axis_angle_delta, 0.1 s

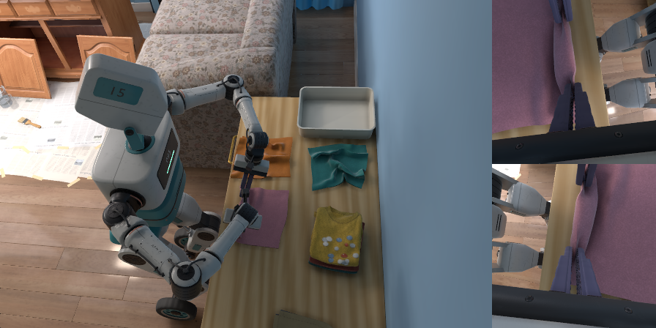R 361 -70 44, -27 33 -90, 96 0 -29, 8. L 360 69 44, -28 -33 -90, -96 0 29, 5. Base. Camera 666 -845 1493, -17 58 -79, 98 14 -11

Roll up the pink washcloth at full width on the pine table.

right position: 0.1 0.0 0.1; rotation: 0.11 0.99 -0.07 8.0; gripper: 0.8
left position: 0.1 0.0 0.1; rotation: -0.13 0.99 0.06 8.6; gripper: 0.5
base: 0.0 0.0 0.0
